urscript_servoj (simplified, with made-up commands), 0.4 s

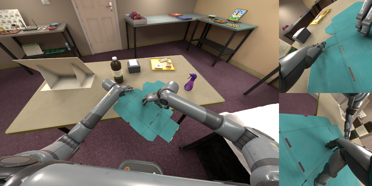R joints 36 45 -52 113 55 -64 -15, 514 -51 743, 11 -15 -98, 25 96 -12, 96, tips 17 -16 120, 29 109 122, 6 116 122, -18 110 119. L joints 16 26 -23 102 25 -71 13, 589 171 723, -6 -1 -100, -94 33 5, 29, tips 59 -103 74, 33 -143 96, 6 -153 101, -22 -144 97. Torso joints 555. Base. Head 6 49. Camera 127 7 1308, 66 6 -75, 10 -100 0
right: servoj([0.6221, 0.7797, -0.9118, 1.9766, 0.9578, -1.1127, -0.2628])
right: rq_move(0)
right: set_thumb([0.017, -0.016, 0.120])
right: set_index([0.029, 0.109, 0.122])
right: set_middle([0.006, 0.116, 0.122])
right: set_ring([-0.018, 0.110, 0.119])
left: servoj([0.2852, 0.4494, -0.4006, 1.7792, 0.4365, -1.2465, 0.2319])
left: rq_move(179)
left: set_thumb([0.059, -0.103, 0.074])
left: set_index([0.033, -0.143, 0.096])
left: set_middle([0.006, -0.153, 0.101])
left: set_ring([-0.022, -0.144, 0.097])
set_torso([0.555])
set_base([0.000, 0.000, 0.0000])
set_head([0.0972, 0.8499])

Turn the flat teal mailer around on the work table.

right: servoj([0.6304, 0.7715, -0.9218, 1.9641, 0.9525, -1.1248, -0.2569])
right: set_index([0.029, 0.110, 0.122])
right: set_middle([0.006, 0.110, 0.123])
right: set_ring([-0.019, 0.110, 0.119])
left: servoj([0.2705, 0.4435, -0.4087, 1.7546, 0.4261, -1.2058, 0.2244])
left: set_thumb([0.059, -0.102, 0.075])
left: set_ring([-0.022, -0.144, 0.098])
set_base([0.000, 0.000, 0.0002])
set_head([0.0949, 0.8494])
